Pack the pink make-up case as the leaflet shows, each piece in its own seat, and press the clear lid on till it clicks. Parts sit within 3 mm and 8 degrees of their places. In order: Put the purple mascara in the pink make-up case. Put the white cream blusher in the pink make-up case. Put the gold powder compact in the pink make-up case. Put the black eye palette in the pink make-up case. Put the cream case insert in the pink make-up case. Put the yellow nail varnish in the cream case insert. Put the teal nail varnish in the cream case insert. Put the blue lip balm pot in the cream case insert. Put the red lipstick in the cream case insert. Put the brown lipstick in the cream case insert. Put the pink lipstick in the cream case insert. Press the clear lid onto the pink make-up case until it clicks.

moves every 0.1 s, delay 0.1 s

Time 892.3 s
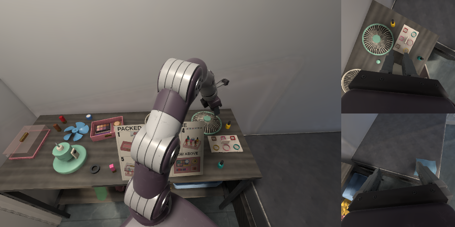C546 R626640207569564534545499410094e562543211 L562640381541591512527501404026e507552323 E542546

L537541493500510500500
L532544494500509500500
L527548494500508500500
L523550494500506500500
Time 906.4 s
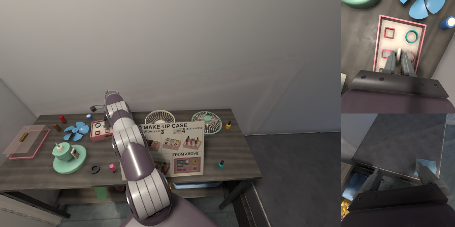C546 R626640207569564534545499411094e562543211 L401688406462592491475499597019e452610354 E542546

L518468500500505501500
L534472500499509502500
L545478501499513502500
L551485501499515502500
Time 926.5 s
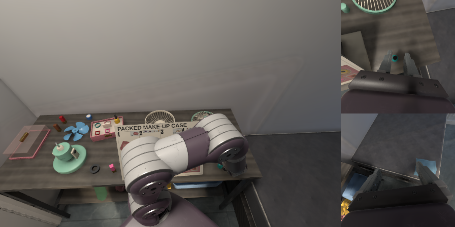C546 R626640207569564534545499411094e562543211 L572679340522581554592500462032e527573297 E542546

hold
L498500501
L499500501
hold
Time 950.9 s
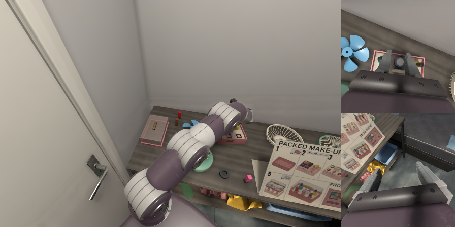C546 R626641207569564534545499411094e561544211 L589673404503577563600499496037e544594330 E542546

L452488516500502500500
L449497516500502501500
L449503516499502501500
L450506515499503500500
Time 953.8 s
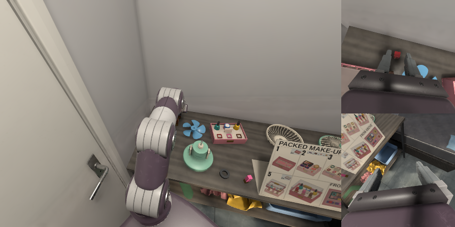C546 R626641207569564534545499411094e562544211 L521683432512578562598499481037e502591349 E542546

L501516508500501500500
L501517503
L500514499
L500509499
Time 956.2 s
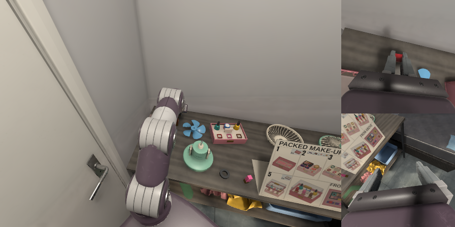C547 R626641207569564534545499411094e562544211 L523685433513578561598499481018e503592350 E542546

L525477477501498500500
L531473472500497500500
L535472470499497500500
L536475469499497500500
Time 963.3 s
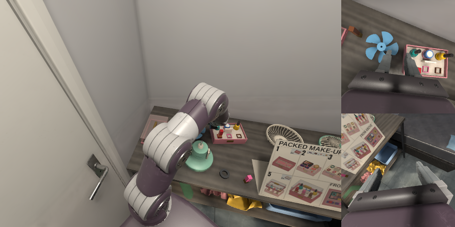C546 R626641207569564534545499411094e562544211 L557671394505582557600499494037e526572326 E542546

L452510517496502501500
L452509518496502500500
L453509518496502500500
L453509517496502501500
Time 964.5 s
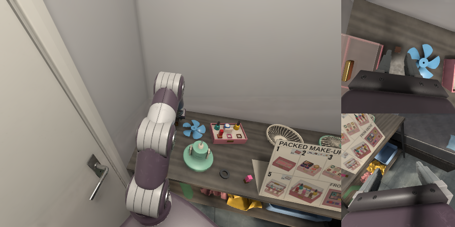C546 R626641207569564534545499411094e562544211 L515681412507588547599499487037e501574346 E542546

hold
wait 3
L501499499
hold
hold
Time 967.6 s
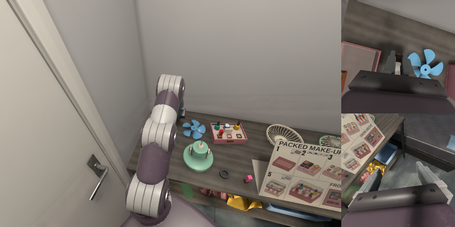C546 R626641207569564534545499411094e562544211 L516686417507588546599500486018e502580351 E542546

L500499500
hold
hold
L510491496
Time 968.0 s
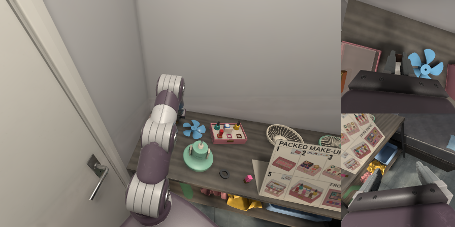C546 R626641207569564534545499411094e562544211 L516686417507588546599500486018e502580352 E542546

L520483492500499500500
L532476488
L539474484499498500500
L544473483
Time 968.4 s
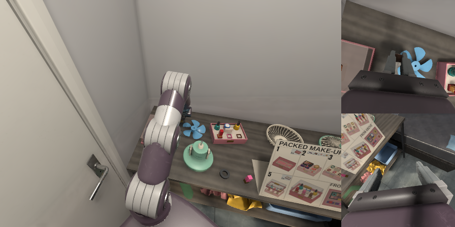C546 R626641207569564534545499410094e562544211 L528677413506588547599500488018e509573346 E542546

L545475482499499500500
L546478482500499500500
L547480482500498500500
L549482482500498500500
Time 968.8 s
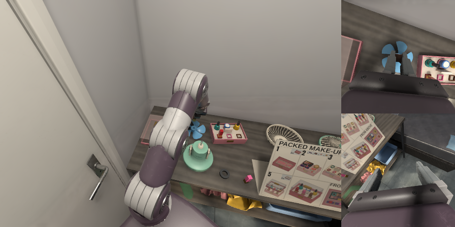C546 R626641207569564534545499410094e562544211 L544669407505588547599500489018e516569340 E542546

L549482482500498500500
L548483482
L548484483500498499500
L549490482
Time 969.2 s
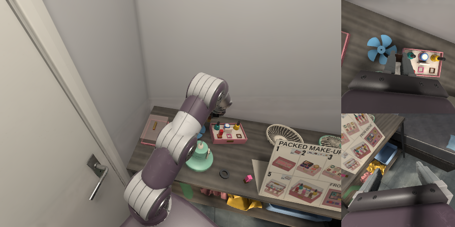C546 R626641207569564534545499410094e561544211 L564662399504588547600500492018e526568332 E542546

L550496482500498500500
L550499482
L550501482500498499500
L548505482
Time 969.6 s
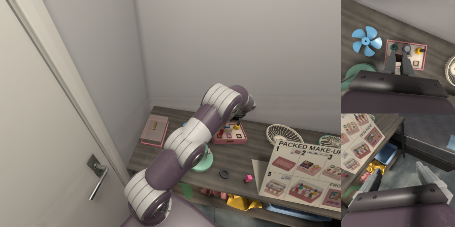C546 R626641207569564534545499410094e561544211 L587661390502589546600500496018e539576326 E542546

L545508483500499499500
L538508486500499499500
L531507489
L522505492501499499500
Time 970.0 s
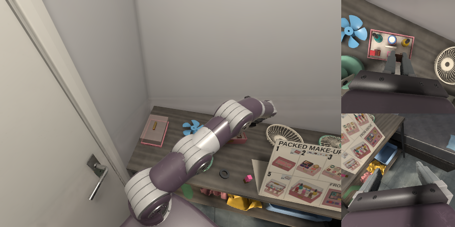C546 R626641207569564534545499410094e561544211 L603664384502589546600500497018e547586324 E542546

L514503495
L507501497
L503500499
hold
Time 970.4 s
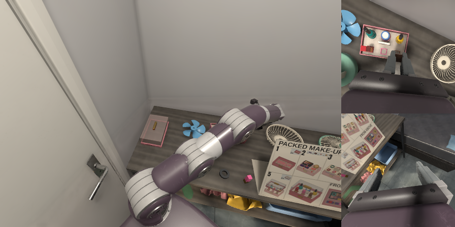C546 R626641207569564534545499410094e561544211 L608665382502589546600499498018e551594322 E542546

hold
hold
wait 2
L497499500
hold
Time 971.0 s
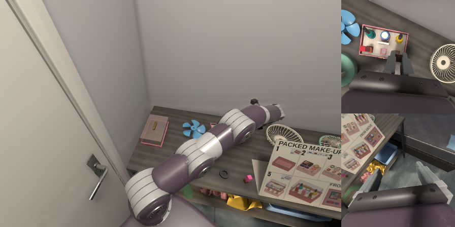C546 R626641207569564534545499411094e561544211 L609665382502589546600499498018e551594322 E542546

hold
hold
L499501504
L498503508500500499500
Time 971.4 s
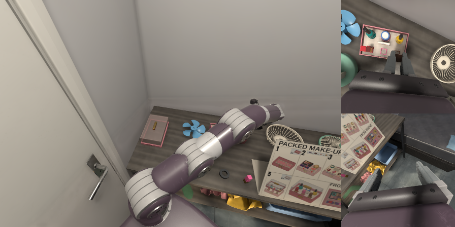C546 R626641207569564534545499411094e561544211 L608665383502589546600499498018e551594322 E542546

L498507507
L499511502
L499517499
L499520499
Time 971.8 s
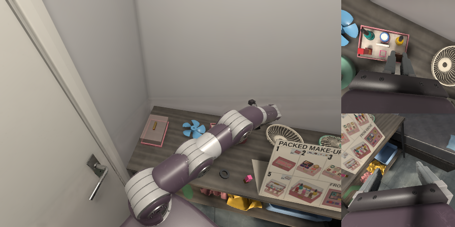C546 R626641207569564534545499411094e561544211 L608669385502589546600498498018e551597323 E542546

L499520500
L499518500
L499512500
L499508499
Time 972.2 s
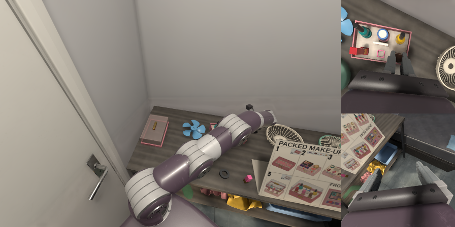C546 R626641207569564534545499411094e561544211 L608678385502589546600499498018e552602324 E542546

L499503499
hold
hold
hold
L499500500
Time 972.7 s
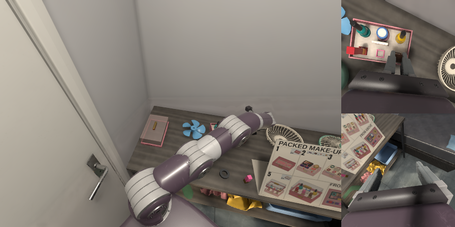C546 R626641207569564534545499411094e561544211 L608679385502589546600498498018e552603324 E542546

L500502500501501500500
L500505499
L499506499
L499506500
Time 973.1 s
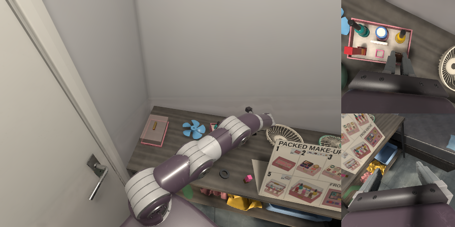C546 R626641207569564534545499411094e561544211 L609681384503588547600498497018e553604324 E542546

L499506500
L499503500500500499500
hold
hold
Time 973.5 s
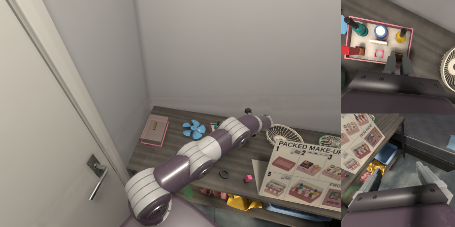C546 R626641207569564534545499411094e561544211 L609683385503588547600498497018e553606324 E542546

hold
hold
L499499500500500500513
hold
L499498500
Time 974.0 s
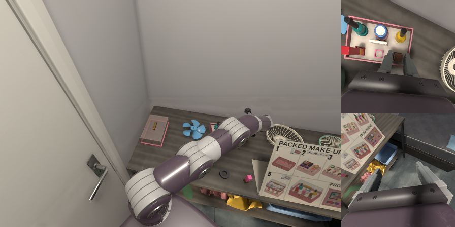C546 R626641207569564534545499411094e561544211 L609683385503588547600498497031e553606324 E542546

hold
hold
hold
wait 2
L499486500
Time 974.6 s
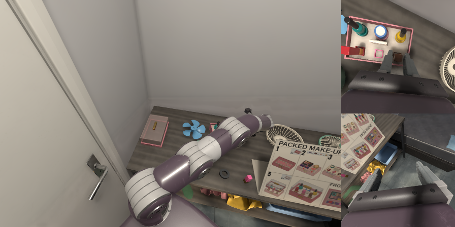C546 R626641207569564534545499411094e561544211 L609683385503588547600498497031e553606324 E542546

L499473498500501500506
L498463491501506500500
L496462482501511500500
L496468474501515500500
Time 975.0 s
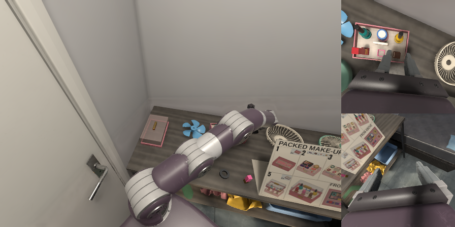C546 R626641207569564534545499411094e561544211 L608670381507588548599498489037e550591321 E542546

L495479470501518500500
L495489468501519500500
L495496468501519500500
L495502469501519500500
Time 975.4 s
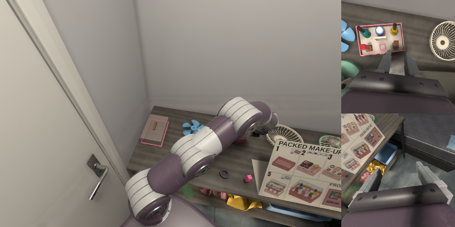C546 R626641207569564534545499411094e561544211 L607664369520586547593498464037e546575315 E542546

L495506468501519500500
L495508468501519500500
L495509468501519500500
L496510467501519499500
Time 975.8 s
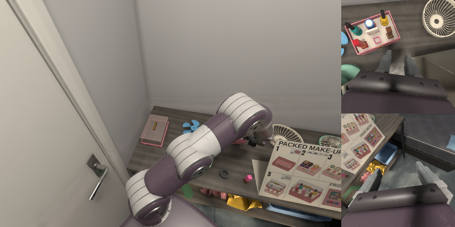C546 R626641207569564534545499411094e561544211 L605667357531585543582499442037e544570312 E542546

L496510467501519499500
L495510467500519499500
L495510467500519499500
L494510466501519499500
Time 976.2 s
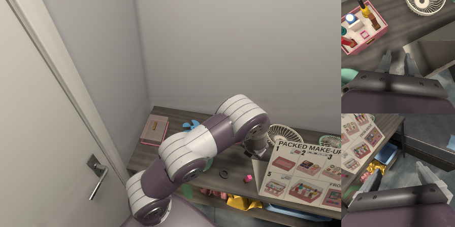C546 R626641207569564534545499411094e561544211 L603671343542584534563500423037e541568308 E542546

L494510466501519498500
L494510466500520499500
L493511467500519499500
L494510469500518499500
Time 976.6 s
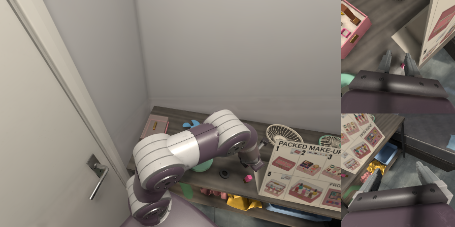C546 R626641207569564534545499411094e562544211 L602675329551583522540500408037e532574302 E542546

L494510471500517499500
L495508476500514499500e484514491
L496506481500511499500e490509494
Re498501502 L497504488500507500500e493506497
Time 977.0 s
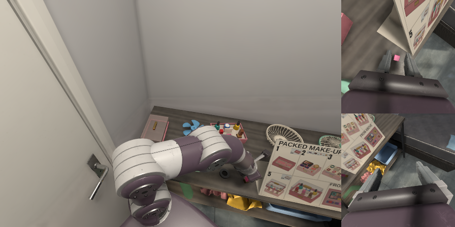C546 R626641207569564534545499411094e562544211 L600679318556582511519500402037e522582296 E542546

L498502494500504500500e497503498
L499500497
L499501497500502500500
hold
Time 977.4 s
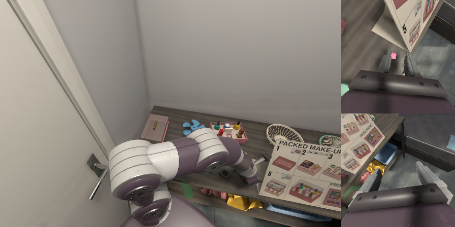C546 R626640207569564534545499411094e561543212 L599679315557582508514500401037e521583295 E542546

hold
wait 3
L500500501
hold
hold
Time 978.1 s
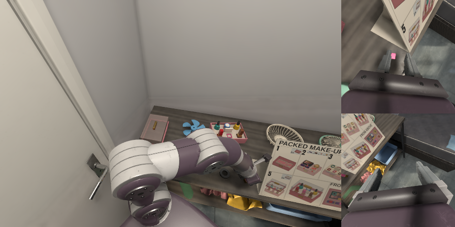C546 R626640207569564534545499411094e561543212 L599680315557582508513501401037e521583295 E542546

hold
L501507507499500500500
L502515513
L501522511
L500523506e506519504
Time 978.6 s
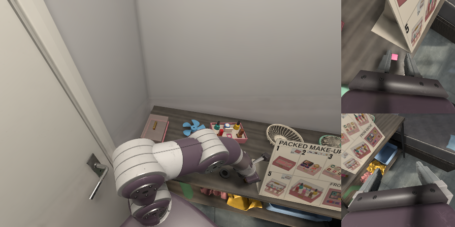C546 R626640207569564534545499411094e561543212 L600684319557582507513500401037e522589298 E542546

L499520502
L499514501
L499507500
hold
